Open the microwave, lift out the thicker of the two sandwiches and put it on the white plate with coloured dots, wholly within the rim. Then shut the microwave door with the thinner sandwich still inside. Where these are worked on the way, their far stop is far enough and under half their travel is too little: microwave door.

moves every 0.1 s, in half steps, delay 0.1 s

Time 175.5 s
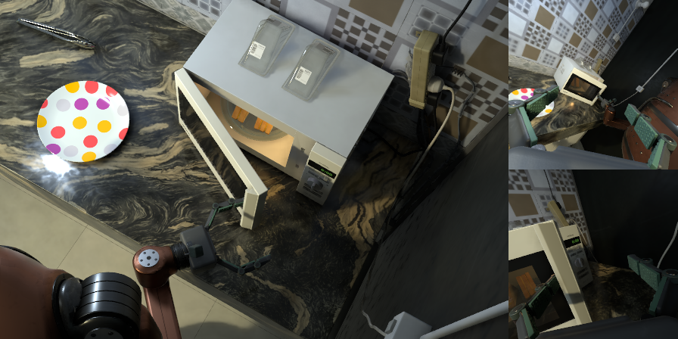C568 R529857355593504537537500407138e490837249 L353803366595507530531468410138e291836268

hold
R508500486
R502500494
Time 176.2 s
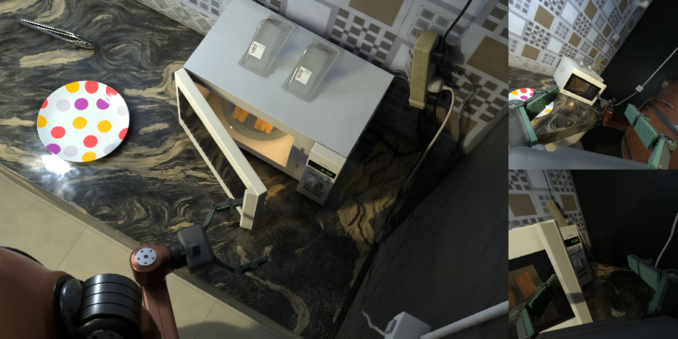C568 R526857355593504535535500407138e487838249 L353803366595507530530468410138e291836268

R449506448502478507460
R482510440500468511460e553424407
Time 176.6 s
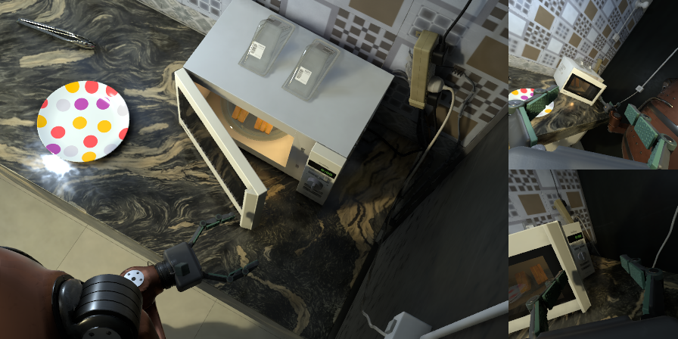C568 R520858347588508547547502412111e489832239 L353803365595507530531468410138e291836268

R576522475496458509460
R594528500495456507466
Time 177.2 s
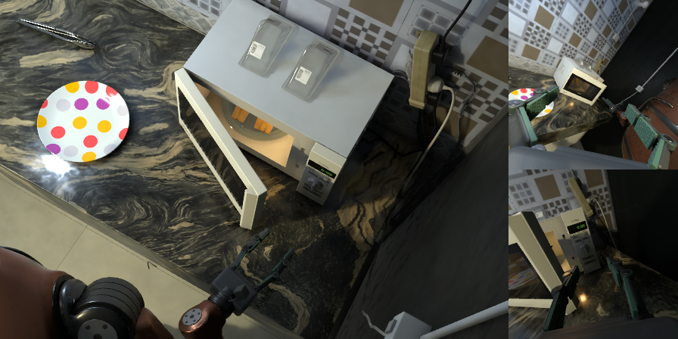C568 R543864350560514578579502439064e525800234 L353803365595507530531468410138e291836268

R537498595494466498500
R504496579496474499500
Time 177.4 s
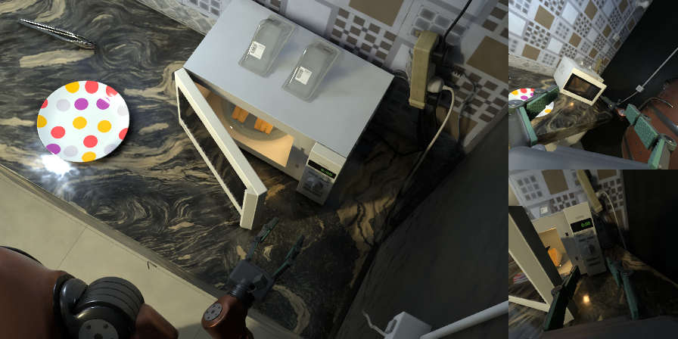C568 R546865357553515583584501446064e529798238 L353803366595507530531468410138e291836268

R475496555498484499500
R448498519500488500500e506504513
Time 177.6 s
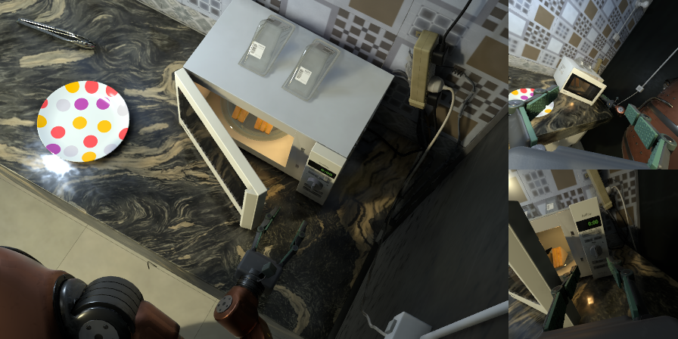C568 R546864365546515587588500453064e534796245 L353803366595507530531468410138e291836268

R427498489503488499500
R406498466503486497500
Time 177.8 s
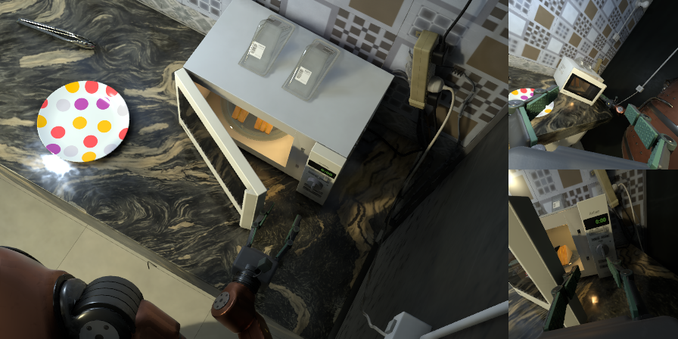C568 R541864364544515589590500456062e534796245 L353803366595507530531468410138e291836268

R389498460505484498500
R376498459505482498500
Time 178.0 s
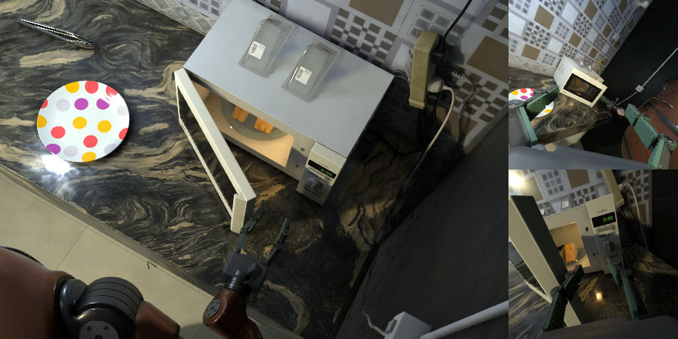C568 R532864361540513591592500460062e533797242 L353803365595507530531468410138e291836268

R372498466505482498500
R371498474505482498500
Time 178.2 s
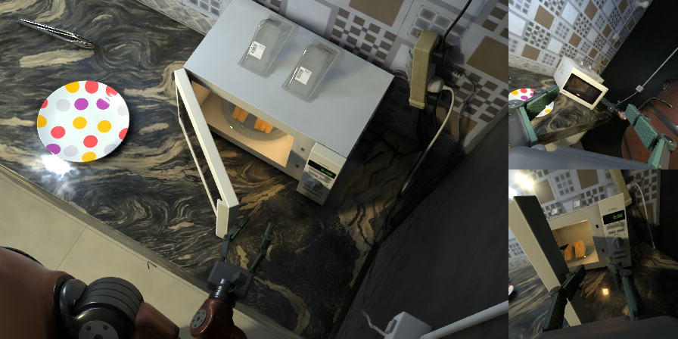C568 R521864357535512593594500465061e531798240 L353803365595507530531468410138e291836268

R374498482505482498500
R388498490505484498500
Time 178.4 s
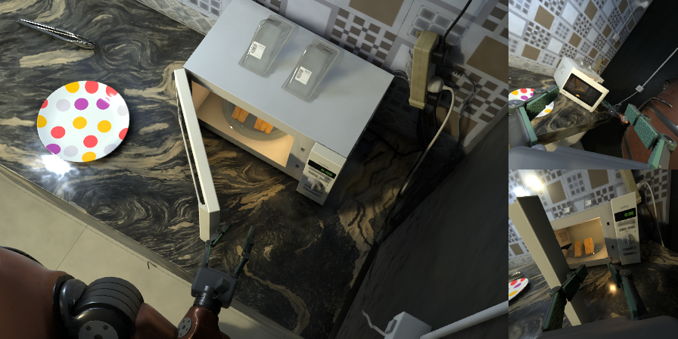C568 R510864355530510595595500470061e528800239 L353803365595507530531468410138e291836268

R405498496505486498500
R425498499504490500500
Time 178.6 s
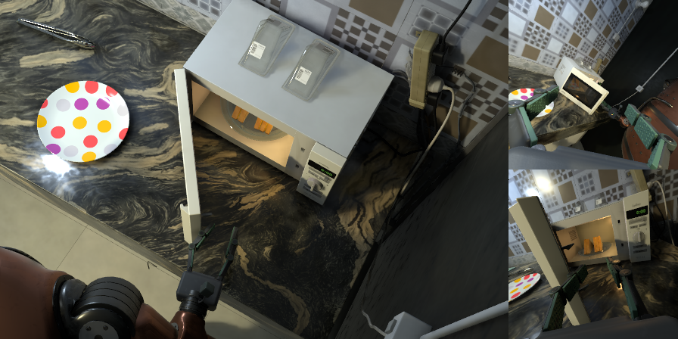C568 R502864355526509596597500474062e526803239 L353803365595507530531468410138e291836268

R442498499504492500500
R457500501502494501500
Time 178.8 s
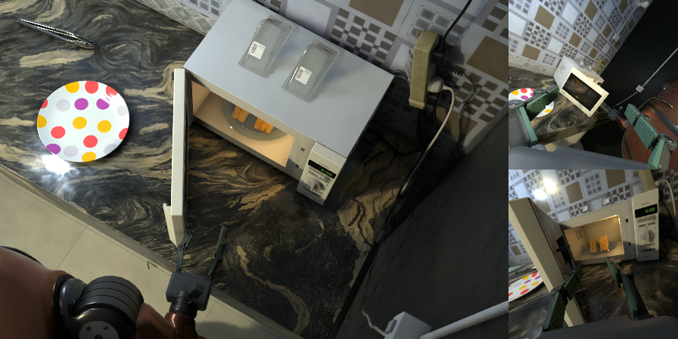C568 R497864355524508597597500476063e525804239 L353803366595507530531468410138e291836268

R471500502502494501500
R496500511500496500500
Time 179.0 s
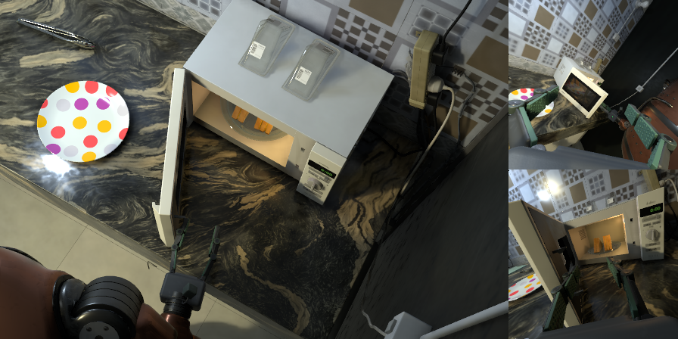C568 R493864355522507597597500478064e524806239 L353803365595507530531468410138e291836268

R522502526498496499500
R549506551493496497500
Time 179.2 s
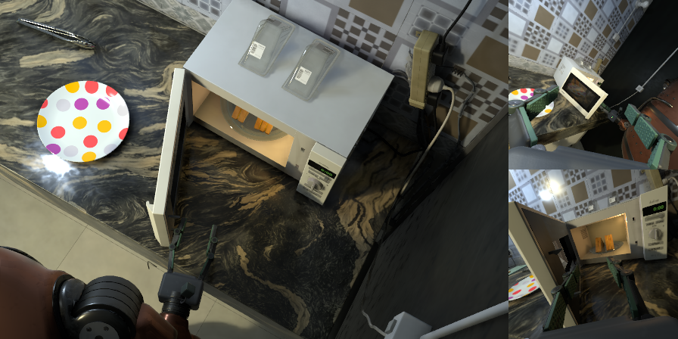C568 R494864357521507597598500479064e525806240 L353803365595507530531468410138e291836268

R567512572488494498500e550480555
R574518592482492495500
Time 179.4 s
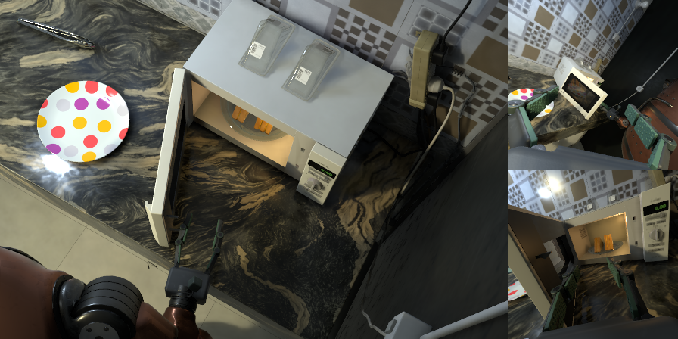C568 R499865362520510598598498480064e528805244 L353803365595507530531468410138e291836268

R572520602479490494500
R563518610478490496500
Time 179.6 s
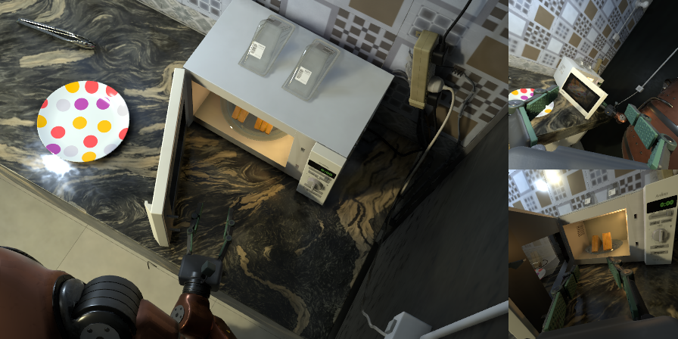C568 R504866368518513597598497482064e531804247 L353803366595507530531468410138e291836268

R553510614482492497500
R540498620489496502500
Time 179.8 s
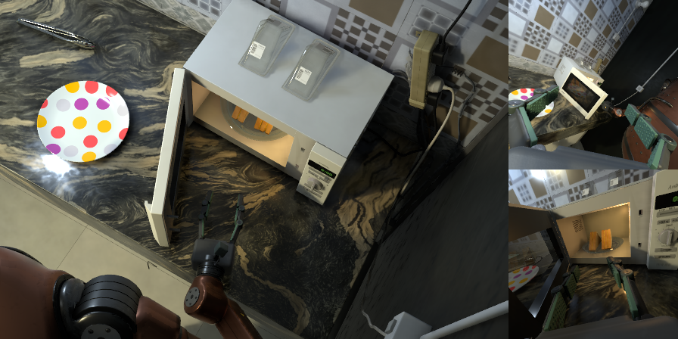C568 R511868381514520597599494487064e537802257 L353803366595507530531468410138e291836268

R528488622494500504500
R518480616500502506500
